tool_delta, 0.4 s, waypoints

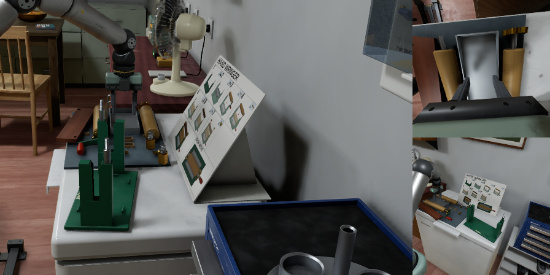R -236 509 1544, 0 100 0, 98 0 20, 52. Base. Camera 563, 2 36 93, 100 -6 0

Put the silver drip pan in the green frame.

R501500528500500500500 B500500500
